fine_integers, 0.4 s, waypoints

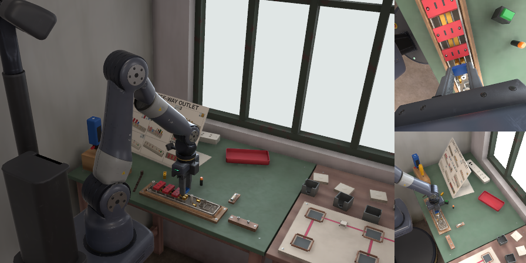R 354 -98 64, 0 0 -100, 100 -1 0, 28. Base. Camera -666 -685 882, 79 42 -45, 48 -87 3
35432,-9784,6376,-22285,-22133,51,2754,0,0,0

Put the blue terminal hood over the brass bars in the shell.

35365,-9799,4436,-22283,-22135,50,2363,0,0,0
